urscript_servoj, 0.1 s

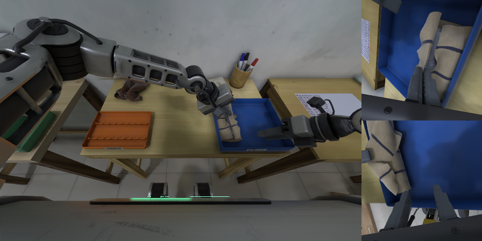R joints 55 103 -82 132 102 -39 21, 300 -293 70, 26 48 -84, 0 -87 -50, 38. L joints 89 5 -110 90 -83 27 -101, 392 -180 77, 0 -69 -73, 0 73 -69, 2. Torso joints 334. Base. Head 0 56. Camera 111 0 444, 56 0 -83, 0 -100 0
servoj([0.9603, 1.7901, -1.4230, 2.3024, 1.7878, -0.6811, 0.3704]) # right
rq_move(168) # right
servoj([1.5584, 0.0924, -1.9167, 1.5703, -1.4502, 0.4731, -1.7551]) # left
rq_move(250) # left
set_torso([0.334])
set_base([0.000, 0.000, 0.0000])
set_head([-0.0013, 0.9798])

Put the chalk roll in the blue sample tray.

servoj([1.5463, 0.1071, -1.9167, 1.5788, -1.4559, 0.4552, -1.7652]) # left
rq_move(255) # left
set_base([0.000, 0.000, 0.0001])
set_head([-0.0033, 0.9777])
